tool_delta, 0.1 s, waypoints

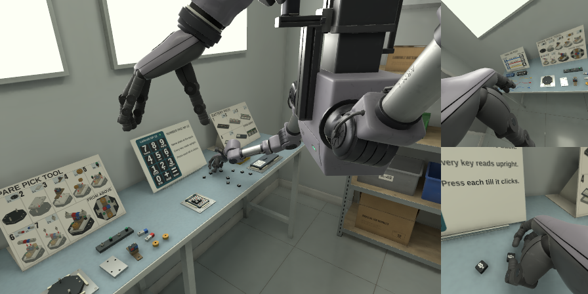R -78 740 1396, -46 87 -20, -27 8 96, 11, tips 15 28 109, 23 65 109, 5 43 74, -11 40 66, -27 38 59. L -90 128 429, 0 100 0, 100 0 -4, 96, tips 15 12 123, 26 -105 124, 5 -106 125, -16 -106 122, -40 -102 103. Base. Camera 759, -1 39 92, 100 3 0

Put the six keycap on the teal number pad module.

R495504511500501500501t500499500i500500500m500500500r500500500l500500500 L500500500500500500500 B499499500
